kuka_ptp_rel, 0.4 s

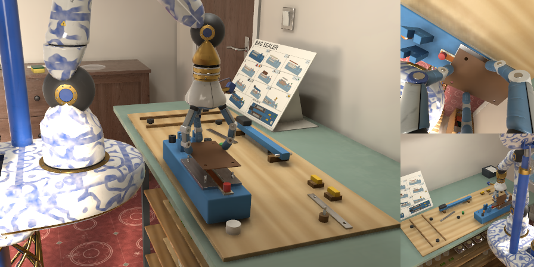R joints 11 2 -10 132 0 46 69, 344 -109 129, -1 0 -100, -1 -100 0, 74, tips 0 -38 146, 43 21 146, -44 23 147. Torso joints 526. Base. Camera 17 -990 470, 32 89 -32, 94 -33 2

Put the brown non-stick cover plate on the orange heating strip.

PTP_REL {A1 0.46, A2 1.59, A3 -0.20, A4 1.82, A5 1.19, A6 -4.15, A7 -2.01}
GRIP(59.3)
